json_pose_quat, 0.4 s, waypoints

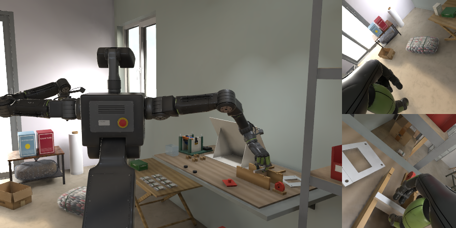R 59 -743 82, 1 0 -100, -87 -49 -1, 27, tips 15 26 125, 24 67 125, 7 68 126, -10 40 66, -21 39 60. L 328 327 310, 1 1 -100, -94 -34 -1, 9, tips 15 -29 124, 15 -64 125, 7 -44 74, -10 -40 66, -22 -39 60. Base. Camera -1374 -224 571, 99 -3 -14, -3 -100 0
{"right": {"position": [0.059, -0.743, 0.082], "rotation": [0.002, -0.864, 0.503, -0.007], "gripper": 0.027, "thumb": [0.015, 0.026, 0.125], "index": [0.024, 0.067, 0.125], "middle": [0.007, 0.068, 0.126], "ring": [-0.010, 0.040, 0.066], "little": [-0.021, 0.039, 0.060]}, "left": {"position": [0.328, 0.327, 0.310], "rotation": [0.004, -0.817, 0.576, 0.000], "gripper": 0.009, "thumb": [0.015, -0.029, 0.124], "index": [0.015, -0.064, 0.125], "middle": [0.007, -0.044, 0.074], "ring": [-0.010, -0.040, 0.066], "little": [-0.022, -0.039, 0.060]}, "base": [0.000, 0.000, 0.000]}

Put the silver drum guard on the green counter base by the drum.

{"right": {"position": [0.060, -0.743, 0.082], "rotation": [0.002, -0.864, 0.503, -0.008], "gripper": 0.014, "thumb": [0.015, 0.033, 0.125], "index": [0.024, 0.062, 0.125], "middle": [0.007, 0.062, 0.126]}, "left": {"thumb": [0.015, -0.030, 0.124], "little": [-0.022, -0.040, 0.059]}}
